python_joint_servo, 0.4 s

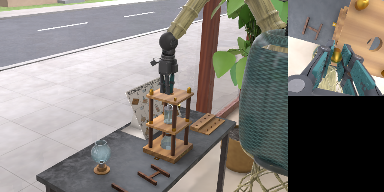R joints 148 8 36 123 -40 -41 65, 555 5 390, 0 0 -100, -7 -100 0, 18. Torso joints 715. Base. Camera -118 1305 919, 49 -79 -36, -85 -53 1
arm.servo_j([2.583, 0.144, 0.634, 2.153, -0.692, -0.711, 1.136])
arm.gripper.move(0.018)
torso.move(0.715)
base.move(0.000, 0.000, 0.000)

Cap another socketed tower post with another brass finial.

arm.servo_j([2.608, 0.168, 0.616, 2.220, -0.712, -0.688, 1.151])
arm.gripper.move(0.000)
